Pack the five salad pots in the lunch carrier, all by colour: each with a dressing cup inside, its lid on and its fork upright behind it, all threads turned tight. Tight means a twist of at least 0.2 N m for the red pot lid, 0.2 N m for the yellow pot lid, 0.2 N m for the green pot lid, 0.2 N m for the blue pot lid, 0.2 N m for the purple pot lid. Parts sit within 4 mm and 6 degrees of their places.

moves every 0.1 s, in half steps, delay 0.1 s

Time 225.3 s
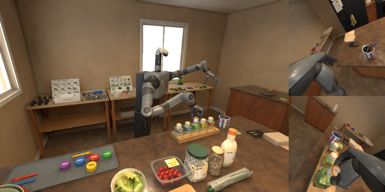C519 R613636516499600499599501511033t517521624i526570625m506570624r486543557e506612488 L683584623500600500414500550096t517513622i529394623m506393625r482393621e611572702

R500524500
R500522500
R500518500
R500514500
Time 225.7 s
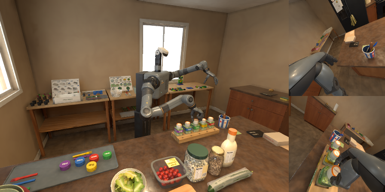C519 R613640516499600499599501511033t516521623i526570625m506570624r486543557e506613489 L683584623500600500414500550096t517513622i529394623m506393625r482393621e611572702

R500508500
hold
hold
hold
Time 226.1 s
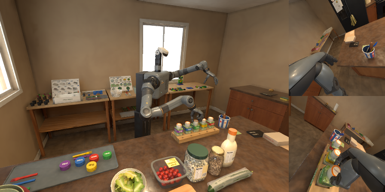C519 R613642516499600499599501511033t516521624i526570625m506570624r486543557e505614490 L683584623500600500414500550096t517513622i529394623m506393625r482393621e611572702

hold
R498502499
hold
hold
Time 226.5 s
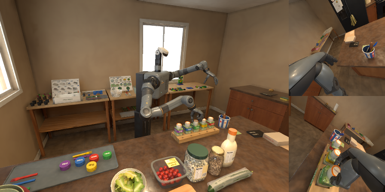C519 R613642516500600499599501511033t516521623i526570625m506570624r486543557e505614490 L683584623500600500414500550096t517513622i529394623m506393625r482393621e611572702

hold
Rt500505499i500497499m500498499
R500500500t501500500i500499500m500499500
R499496502t500499500i500501500m500501500
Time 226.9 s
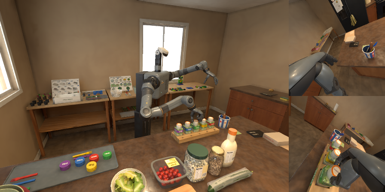C519 R612642516500600499599501511033t516521623i526570625m506571624r486543557e505614490 L683584623500600500414500550096t517513622i529394623m506393625r482393621e611572702

R498486499t500499500i500502500m500502500
R493466486500504500500t500499500i500503500m500503500
R480452470500510500500t500498500i500503500m500503500
R461462441502518501500t500492500i501509500m500508500r500499504
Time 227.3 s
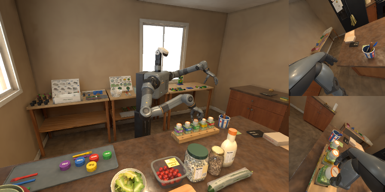C519 R611635513499600499600501507039t516519624i526573625m506574624r486543557e504611488 L683584623500600500414500550096t517513622i529394623m506393625r482393621e611572702

R444482415502524501500t500487500i501513500m500513500r500499505
R433496395500528500500t500484500i502517500m500517500r500499505
R425500387500532500500t500486500i501515500m500515500r500499505e413482523
R418502389500534500500r500499504
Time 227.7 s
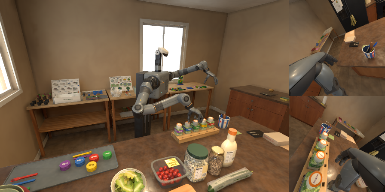C519 R600633495499600500600501490067t516505624i527588625m506588624r487542562e491607488 L683584623500600500414500550096t517513622i529394623m506393625r482393621e611572702

R412502393500536500500r500499504
R405504399499538502500
R399504405499540502500
R391506412499542502500
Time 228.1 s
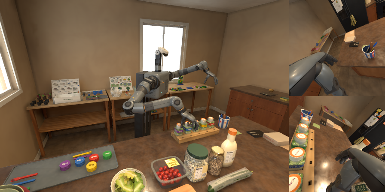C519 R578634470500600501592501461080t516498624i528595625m506595624r487541566e470605499 L683584623500600500414500550096t517513622i529394623m506393625r482393621e611572702

R386506419499544502500
R380506429499544502500
R376506439500546500500
R370508447500548500500
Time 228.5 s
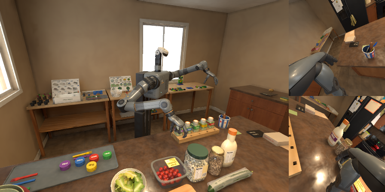C519 R553634454500600501575500434080t516498624i528595625m506595624r487541566e458606513 L683584623500600500414500550096t517513622i529394623m506393625r482393621e611572702

R367508456499550502500
R364508462501552503500
R365508465501552503500
R365508465499550502500
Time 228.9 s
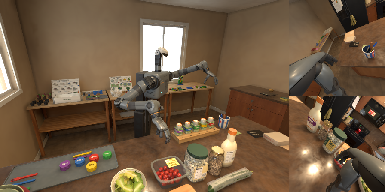C519 R525635445500600501546501411080t516498624i528595625m506595624r487541566e451608528 L683584623500600500414500550096t517513622i529394623m506393625r482393621e611572702

R365510465500550500500
R365510465502550501500
R365510466502548501500
R365508466499546502500
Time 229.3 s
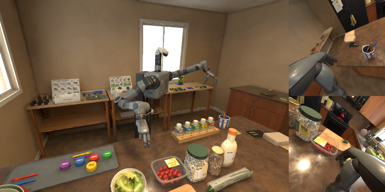C519 R500636438500600501515501401080t516498624i528595625m506595624r487541566e450609536 L683584623500600500414500550096t517513622i529394623m506393625r482393621e611572702

R367508467499544502500
R367508465502542501500e496494500
R365508465502542501500e497492492
R365506465499540502500e497492486
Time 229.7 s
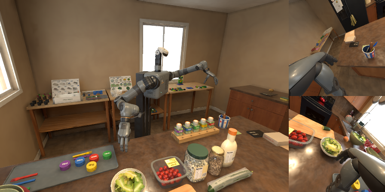C519 R471637430501600501484502401080t516498624i528595625m506595624r487541566e449609539 L683584623500600500414500550096t517513622i529394623m506393625r482393621e611572702

R365508465499538502500
R369516466499536502500
R374528466499534502500
R383550469499530502500
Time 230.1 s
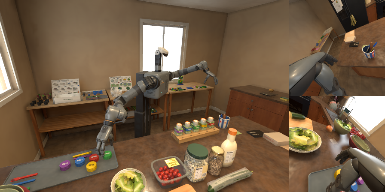C519 R442640422501600501457501410080t516498624i528595625m506595624r487541566e449607534 L683584623500600500414500550096t517513622i529394623m506393625r482393621e611572702

R397566473499528502500
R424572480499524502500
R454564486499516502500
R480538492499508502500
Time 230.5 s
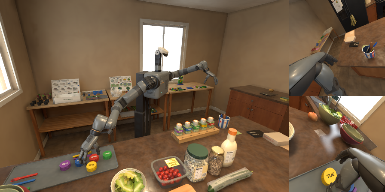C519 R422652417501600501441501420080t516498624i528595625m506595624r487541566e452608526 L683584623500600500414500550096t517513622i529394623m506393625r482393621e611572702

R496514498
hold
hold
R503518503t501502500i500498500m500497500
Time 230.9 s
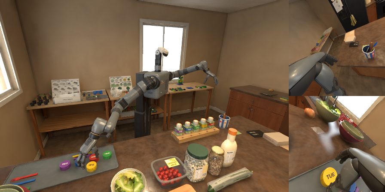C519 R421655416500600501439500421080t516498624i528595625m506595624r487541566e454609524 L683584623500600500414500550096t517513622i529394623m506393625r482393621e611572702

R504536506t501504500i500496500m500495500
R504542506t500504500i500496500m500495500
R503536503t500504500i500496500
R503526503t500503500i500499500m500498500
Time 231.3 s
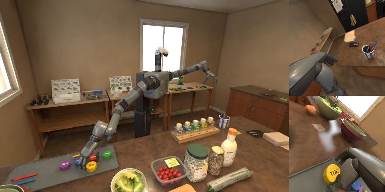C519 R422663417500600501439501421071t517503624i528591625m506590624r487541566e455611525 L683584623500600500414500550096t517513622i529394623m506393625r482393621e611572702

R502516501t500501500i500498500
R500508500t500502500m500498500
Rt500506500i500496500m500496500r500500499
Rt500501500i500499500m500500501r500500501
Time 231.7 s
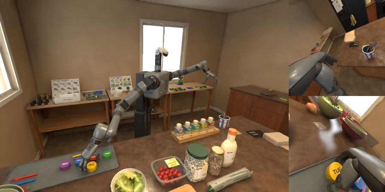C519 R422665417500600501439500421066t517506624i527588625m506588624r487541566e456612525 L683584623500600500414500550096t517513622i529394623m506393625r482393621e611572702

Rt500499500m500501500
Rm500502500r500500501
Ri500501500
hold
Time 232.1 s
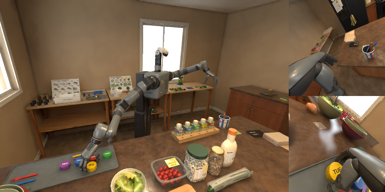C519 R422665417500600501439500421067t517505624i527588625m506589624r487541567e456612525 L683584623500600500414500550096t517513622i529394623m506393625r482393621e611572702

hold
hold
hold
hold
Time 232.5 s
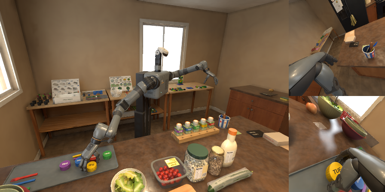C519 R422665417500600501439500421067t517505624i527588625m506589624r487541567e456612525 L683584623500600500414500550096t517513622i529394623m506393625r482393621e611572702

hold
hold
hold
Rt500502500i500498500m500497500
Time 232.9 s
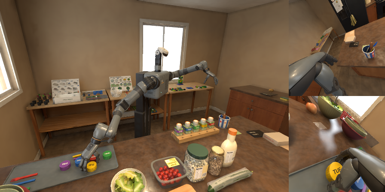C519 R422665417500600501439500421067t517505624i527588625m506589624r487541567e456612525 L683584623500600500414500550096t517513622i529394623m506393625r482393621e611572702

Rt500504500i500496500m500495500
Rt500504500i500495500m500495500
Rt500504500i500495500m500495500
Rt500504500i500495500m500495500
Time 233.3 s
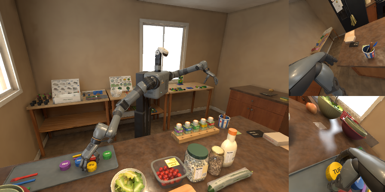C519 R422665417500600501439500421060t517508624i527584625m506584624r487541567e456612525 L683584623500600500414500550096t517513622i529394623m506393625r482393621e611572702

Rt500504500i500495500m500495500
Rt500504500i500495500m500495500
Rt500499500i500495500m500499500
Rt500503500i500499500m500499500r500500499
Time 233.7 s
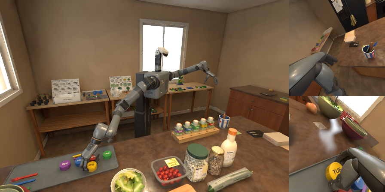C519 R422665417500600501439500421053t517511624i527579625m506579625r487541567e456612525 L683584623500600500414500550096t517513622i529394623m506393625r482393621e611572702

Rt500510499i500497499m500497499r500500497
Rt501517498i500495499m500494498
Rt501516498i500493499m500493498r500500497
R500494500t501516498i499491499m500491498r500500497
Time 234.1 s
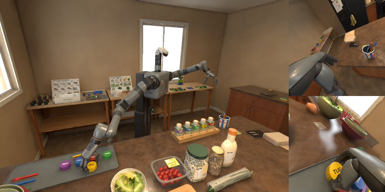C519 R422665417500600501439500421050t517513623i527579624m506579624r487541564e456612525 L683584623500600500414500550096t517513622i529394623m506393625r482393621e611572702

R502470501r500500497e486486507
R510440502498496499500r500500497e479478513
R535412505498480499500t501516498r500500497
R560398512500466500500
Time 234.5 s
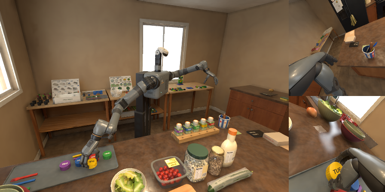C519 R424657418500600500441500419050t517513623i526579624m506579624r487541561e454610527 L683584623500600500414500550096t517513622i529394623m506393625r482393621e611572702

R586402516500458500500r500501497
R605416517500456500500
R618432518501456498500
R622440518501454498500r500501499
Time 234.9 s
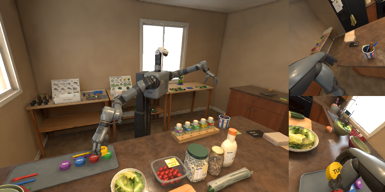C519 R443637421499600500468499405050t517513623i526579624m506579624r487542558e448605533 L683584624500600500414500550096t517513622i529394623m506393625r482393621e611572702

R626444519501452498500
R626444519500450500500e489480495
R626444519500448500500e490478487
R625444521501444498500e495478476
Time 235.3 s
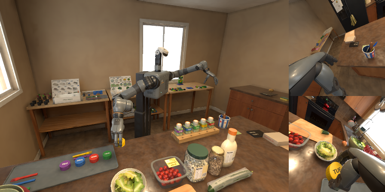C519 R473624426499600500508500400050t517513623i526579624m506579624r486542557e446601534 L683584623500600500414500550096t517513622i529394623m506393625r482393621e611572702

R626442519501442498500e498480467
R626442519501442498500e503478456
R626444519501440498500
R627442517499436497500
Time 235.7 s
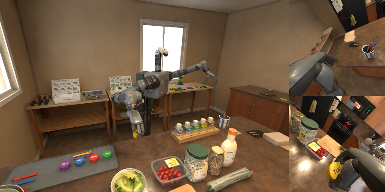C519 R496614431499600500543500410050t517513623i526579624m506579624r486542557e446597528 L683584623500600500414500550096t517513622i529394623m506393625r482393621e611572702

R627442517498434499500
R626442519500434500500
R628446520501432498500
R629450522501430498500
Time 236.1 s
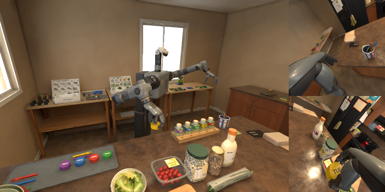C519 R522602435499600500580501440050t517513623i526579624m506579624r486542557e450592514 L683584623500600500414500550096t517513622i529394623m506393625r482393621e611572702

R631464528499432497500e548454420
R633480535499432497500
R632492543499432497500
R629496550499432497500
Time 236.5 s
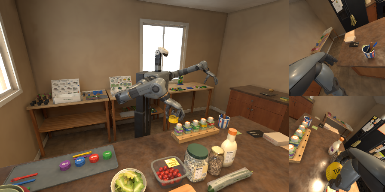C519 R550597443500600500599500487050t517513623i526579624m506579624r486542557e460583497 L683584623500600500414500550096t517513622i529394623m506393625r482393621e611572702

R626506558501434498500e564436444
R617516563500438500500t502516498i499491499e567422452
R594522556499450497500e557428465
R568522545499462497500e545438480
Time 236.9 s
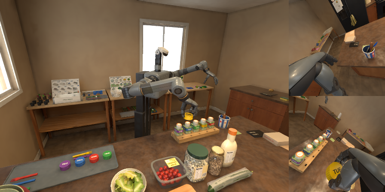C519 R577600457499600500593501537050t517513623i526579624m506579624r486542557e478565483 L683584623500600500414500550096t517513622i529394623m506393625r482393621e611572702

R553518539499470497500e541452484
R551522540501470498500e547510476
R568530556502460496500e566582464
R587540579501450498500e592606464
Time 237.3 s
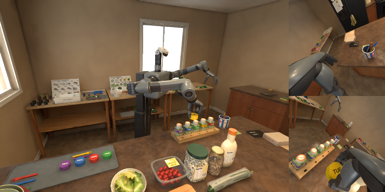C519 R587604465499600500583501555050t517513623i526579624m506579624r486542557e485561480 L683584624500600500414500550096t517513622i529394623m506393625r482393621e611572702

R593544594498446499500e606588474
R590542602498448499500e607566486
R582540607498452499500e606554496
R576540609501454498500e606548504
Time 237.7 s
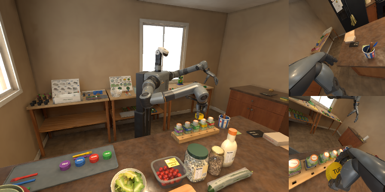C519 R605613485500600500556501583050t517513623i526579624m506579624r486542557e506580475 L683584623500600500414500550096t517513622i529394623m506393625r482393621e611572702

R575542606501454498500e607540513
R575544602501456498500
R574544599498460499500
R569544595498462499500
